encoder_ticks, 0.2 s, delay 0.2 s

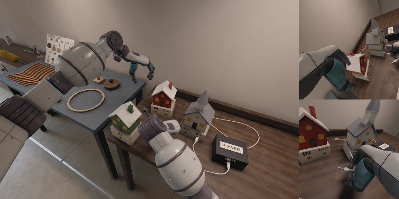R joints 25 11 -31 114 -27 -112 101, 605 -132 62, 34 8 -94, 24 -97 0, 0, tips 25 43 132, 27 70 135, 9 56 78. L joints 80 23 -57 72 86 -70 -36, 821 -20 279, 5 -9 -99, -27 96 -10, 62, tips 21 -16 153, 30 -99 154, 6 -99 154. Torso joints 552. Base. Camera 134 -7 702, 76 -6 -64, -8 -100 0
2331,2172,1691,3348,1744,775,3199,0,25,43,132,27,70,135,9,56,78,2959,2304,1398,2865,3029,1255,1639,62,21,-16,153,30,-99,154,6,-99,154,552,0,0,2048

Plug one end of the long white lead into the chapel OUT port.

2332,2171,1690,3347,1743,774,3199,1,27,50,129,28,62,130,9,56,78,2959,2304,1399,2864,3030,1255,1637,62,21,-16,153,30,-99,154,6,-99,154,552,13,42,2000
